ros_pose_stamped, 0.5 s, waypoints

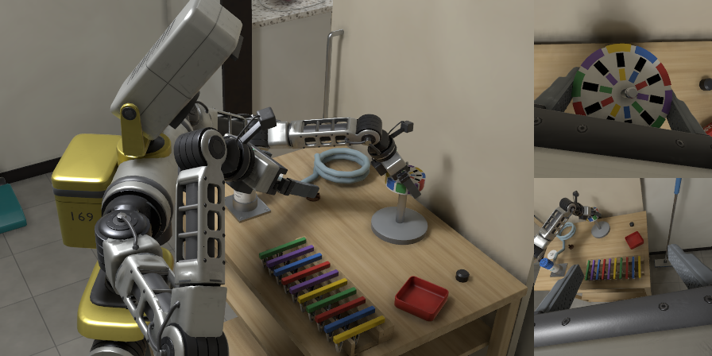R 320 -152 546, 58 60 -55, 70 -72 -5, 110. L 604 444 149, 54 19 -82, 34 -94 0, 99. Base. Camera 368 -1201 1236, -6 83 -55, 100 8 1
right_pose: {position: {x: 0.3197, y: -0.1519, z: 0.5463}, orientation: {x: -0.819, y: -0.320, z: -0.432, w: 0.199}}
right_gripper: {position: 0.1100}
left_pose: {position: {x: 0.6039, y: 0.4435, z: 0.1488}, orientation: {x: -0.940, y: -0.163, z: -0.296, w: 0.051}}
left_gripper: {position: 0.0994}
base: {forward: 0.0000, left: 0.0000, turn_left: 0.000}

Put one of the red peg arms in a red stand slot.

right_pose: {position: {x: 0.3193, y: -0.1520, z: 0.5459}, orientation: {x: -0.819, y: -0.320, z: -0.433, w: 0.199}}
left_pose: {position: {x: 0.5982, y: 0.4391, z: 0.1608}, orientation: {x: -0.939, y: -0.169, z: -0.296, w: 0.053}}
left_gripper: {position: 0.0894}
base: {forward: -0.0003, left: 0.0000, turn_left: 0.000}
